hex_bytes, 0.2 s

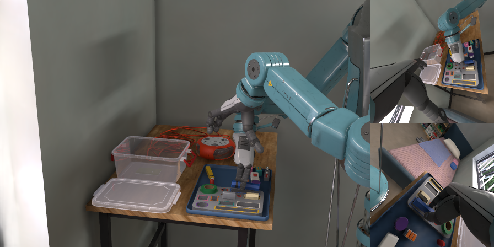R 165 555 1216, -3 98 20, -20 19 -96, 5, tips 15 33 124, 15 62 125, 7 44 63. L 118 374 1031, 0 100 0, 56 0 -83, 96, tips 15 36 106, 21 -129 107, 4 -130 108. Base. Camera 598, 0 30 95, 100 -1 0

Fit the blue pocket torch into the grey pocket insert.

7F480080C800800800FFF800800800800800800800800800800800800800800800000800800800800800800800800800800800800
